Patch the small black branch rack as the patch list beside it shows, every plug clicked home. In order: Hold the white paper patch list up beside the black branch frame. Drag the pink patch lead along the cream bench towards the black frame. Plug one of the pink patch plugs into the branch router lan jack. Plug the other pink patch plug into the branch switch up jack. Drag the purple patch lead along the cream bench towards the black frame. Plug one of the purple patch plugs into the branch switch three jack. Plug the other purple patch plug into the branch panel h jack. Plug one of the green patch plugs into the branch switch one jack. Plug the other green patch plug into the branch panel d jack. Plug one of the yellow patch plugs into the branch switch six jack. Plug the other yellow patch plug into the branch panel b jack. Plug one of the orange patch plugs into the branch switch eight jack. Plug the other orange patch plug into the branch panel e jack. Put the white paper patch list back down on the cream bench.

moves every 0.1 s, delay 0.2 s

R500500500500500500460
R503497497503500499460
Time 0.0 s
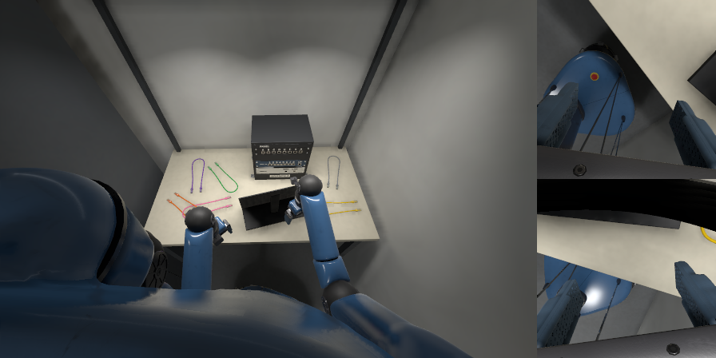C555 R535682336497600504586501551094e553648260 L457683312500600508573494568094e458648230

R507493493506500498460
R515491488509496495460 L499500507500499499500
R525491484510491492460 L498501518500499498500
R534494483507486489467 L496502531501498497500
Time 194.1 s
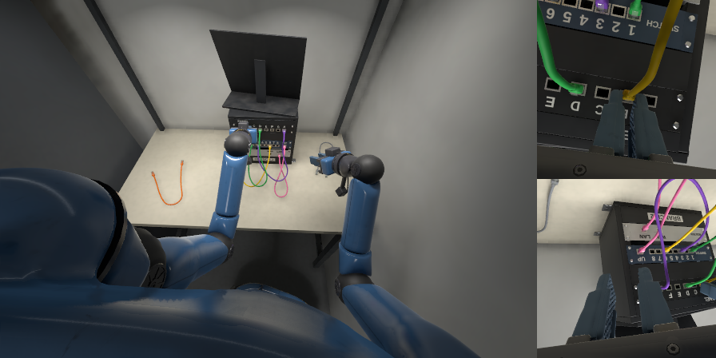C555 R548629368468562572409500459026e563645266 L484628408504537593400500504011e465649290

L501497500519500499500
L501498501516501500500
L501499502
L501500503
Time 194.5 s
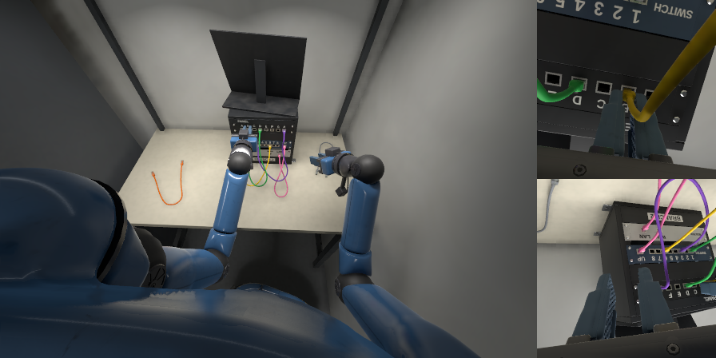C555 R548629368468562572409500459026e563645266 L484627408504514599400500504011e462652280

L501500504499500500500
L501500504
hold
R500500501
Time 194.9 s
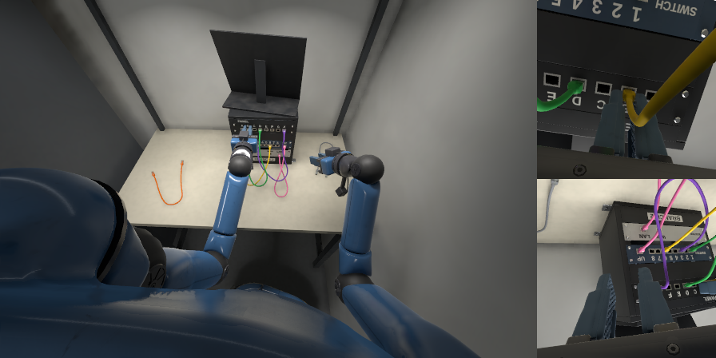C555 R548629369468561572409500459026e563645267 L484627410504513599400500504011e463652281

L501500504
hold
hold
L500500499
L500500495
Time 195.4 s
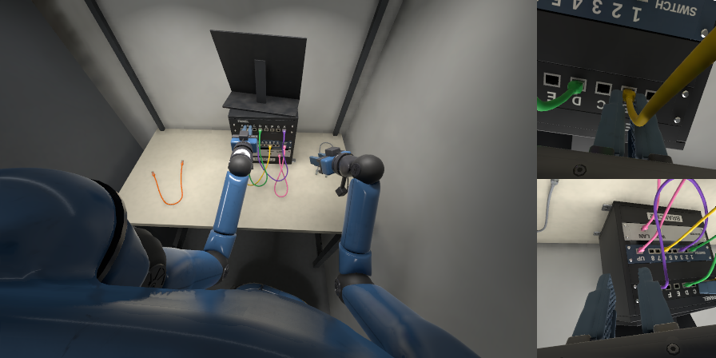C555 R548629369468561572409500459026e563645267 L484627409504513599400500504011e463652281

hold
hold
hold
hold
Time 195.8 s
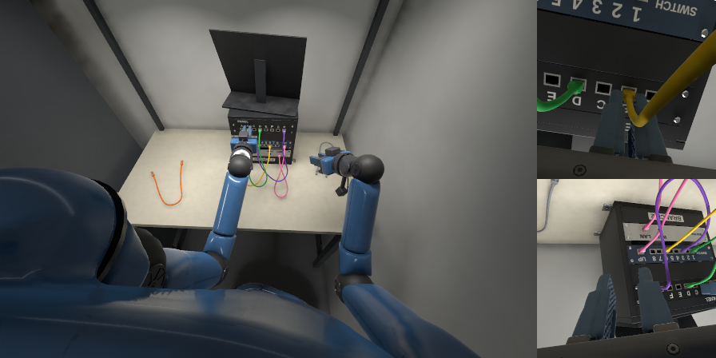C555 R548629368468562572409500459026e563645266 L484627408504513599400500504011e462652279

L500500498500500500510
L500500499500500500507
L500499496498500500500
L500497491496500500513
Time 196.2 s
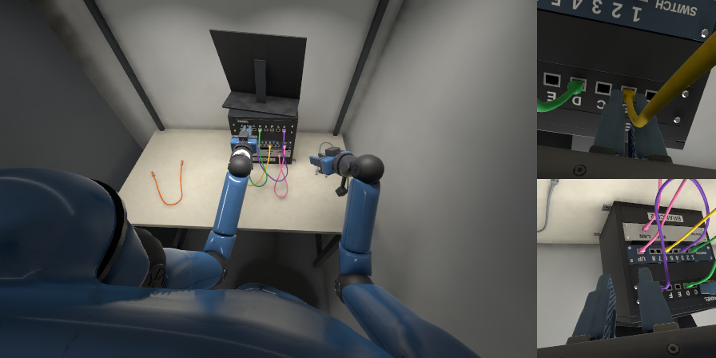C555 R548629368468562572409500459026e563645266 L484627409504513599400500504014e462652280

L499493485491500500500
L498488480485500500500
L499479477482500501500
L500472476481501501500
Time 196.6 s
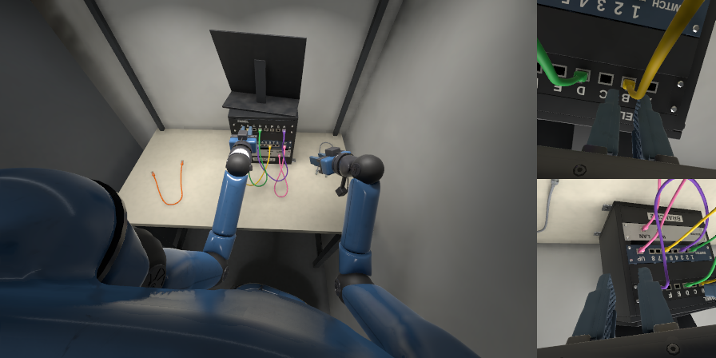C555 R548629369468561572409500459026e563645266 L483624403504526597400500504024e463652281

L500474481485501501500
L499481487491500501500
L500490494495500500500
L500497498
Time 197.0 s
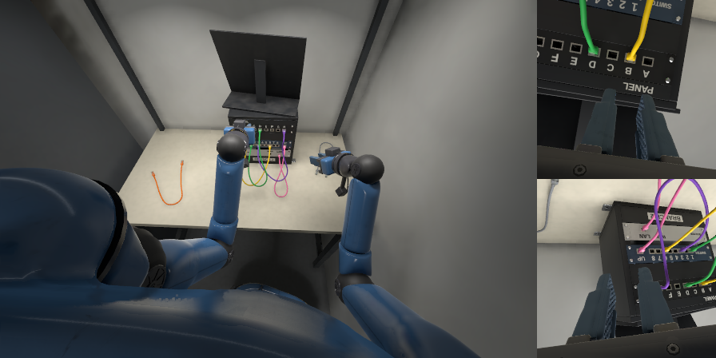C555 R548629368468561572409500459026e562645266 L483613394504546589400500505024e466648293

hold
hold
R500495500 L492504498499498500503
R500490500 L482509494498495500500
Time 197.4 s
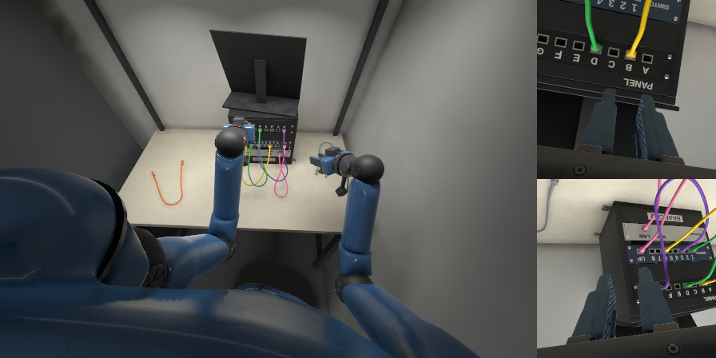C555 R548629368468562572409500459026e563645266 L483613394505547588400500505024e467648294

R500484500 L470515490496493500500
R500479499 L463520487495492500500
R499481500 L468517488496493499500
R499488500 L478512492497495499500
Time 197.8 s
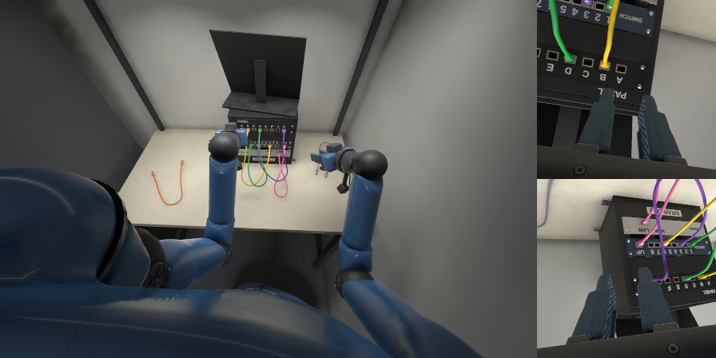C555 R548621368468561572409500459026e563643271 L469620389495553585400501494027e463650289

R500494500 L489506496
R501498500
hold
hold
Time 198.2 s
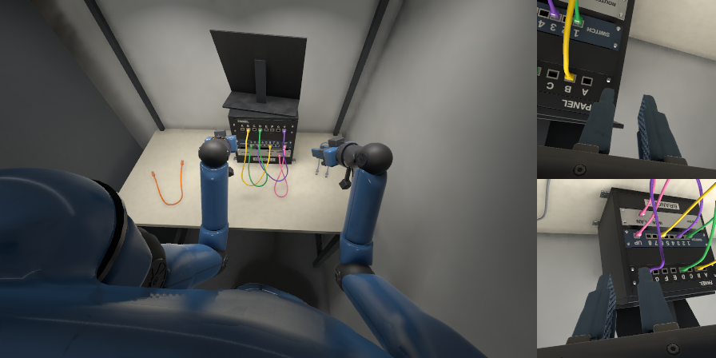C555 R548619368468562572409500459026e563642273 L465623388493554584400501491027e461651286

hold
B500504501
B499512502
B498521504
B498530506
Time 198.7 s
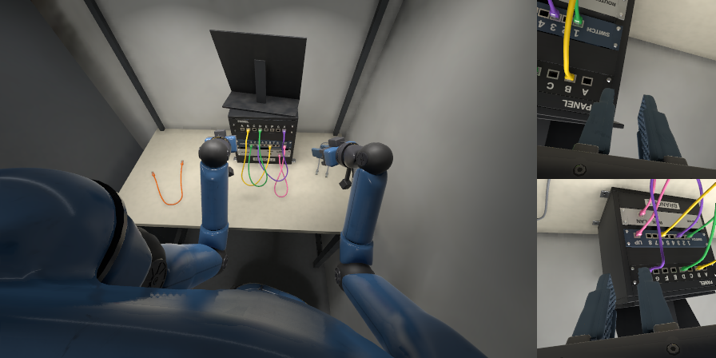C555 R547619369467561572409500459026e562642273 L465622388493554584400501491027e460651286

B497537508
B497543509
B496547510
B496551511
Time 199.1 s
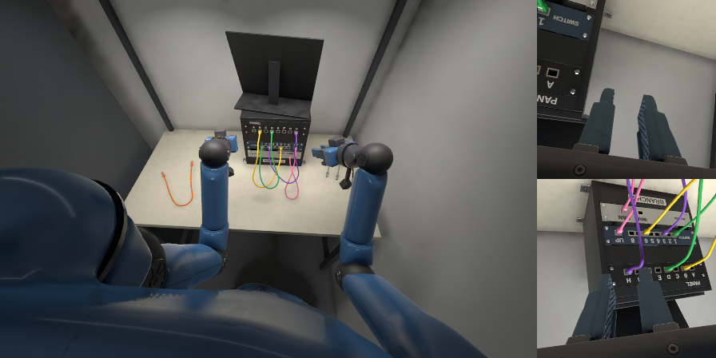C555 R548619368468561572409500459026e563642273 L465623388493554584400501491027e461651286

B496553511
B496554511
B495554511
B495552511
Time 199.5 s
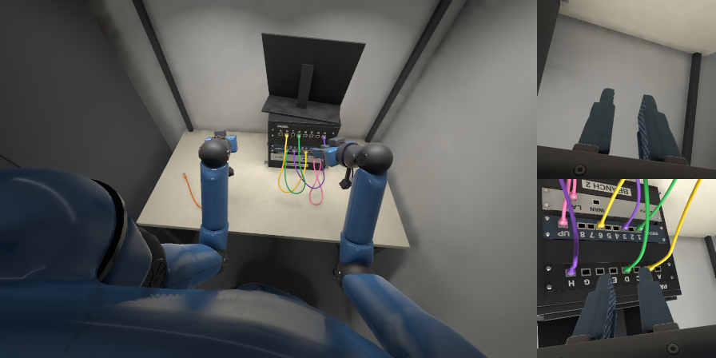C555 R548619369468561572409500459026e563642273 L465623388493554584400501491027e461651286

B496549510
B497544510
B497539509
B498532507
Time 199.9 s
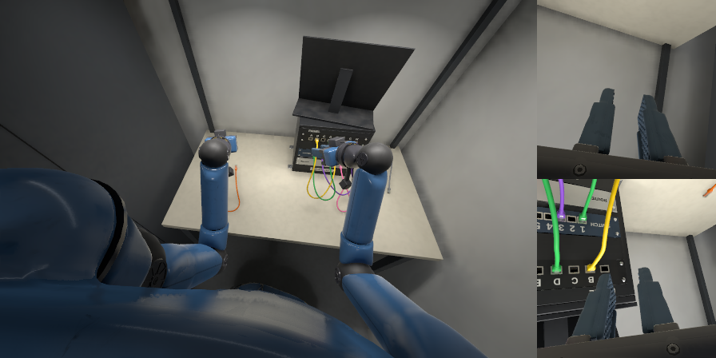C555 R548619369468562572409500459026e564642273 L466623388493554584400501491027e462651286

B498525505
B499517503
B499508502
hold
